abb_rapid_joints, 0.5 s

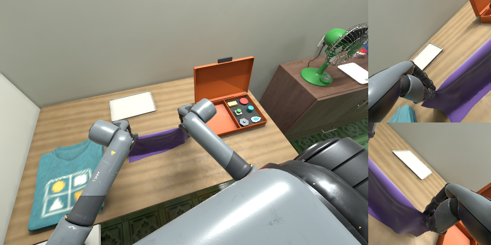R joints -7 16 -13 111 4 -64 18, 512 -251 123, 1 0 -100, 100 0 1, 0, tips 17 31 123, 23 46 123, 6 47 125, -13 47 121. L joints 19 12 -41 92 4 -66 29, 560 12 123, -3 2 -100, -94 34 4, 0, tips 16 -40 125, 24 -54 125, 6 -52 126, -13 -48 121. Torso joints 811. Base. Camera 115 -35 755, 51 -28 -81, -47 -88 0
T_ROB_R: MoveAbsJ [-7.2,16.3,-13.5,111.3,3.7,-63.8,17.6], vmax, fine, tool0;
T_ROB_R: g_MoveTo 0.0;
T_ROB_R: Set_thumb [17.1,30.8,122.7];
T_ROB_R: Set_index [23.4,45.7,123.2];
T_ROB_R: Set_middle [5.6,46.6,124.6];
T_ROB_R: Set_ring [-12.6,47.4,120.6];
T_ROB_L: MoveAbsJ [18.5,12.2,-41.3,92.3,4.4,-66.3,29.3], vmax, fine, tool0;
T_ROB_L: g_MoveTo 0.0;
T_ROB_L: Set_thumb [15.8,-40.2,124.6];
T_ROB_L: Set_index [24.1,-54.1,125.2];
T_ROB_L: Set_middle [5.6,-52.3,125.8];
T_ROB_L: Set_ring [-12.6,-47.6,121.3];
Set_torso [810.6];
Set_base [0.0,0.0,0.0];

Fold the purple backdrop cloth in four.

T_ROB_R: MoveAbsJ [-6.5,16.5,-13.2,111.6,4.1,-64.8,17.6], vmax, fine, tool0;
T_ROB_R: Set_thumb [18.1,43.9,118.7];
T_ROB_R: Set_index [22.7,39.1,120.1];
T_ROB_R: Set_middle [5.6,42.6,122.4];
T_ROB_R: Set_ring [-12.2,48.1,121.4];
T_ROB_L: MoveAbsJ [19.3,12.1,-41.1,92.4,4.9,-67.0,29.2], vmax, fine, tool0;
T_ROB_L: Set_thumb [18.4,-59.9,117.6];
T_ROB_L: Set_index [23.1,-44.3,121.6];
T_ROB_L: Set_middle [5.6,-44.8,122.3];
T_ROB_L: Set_ring [-12.6,-48.0,120.9];
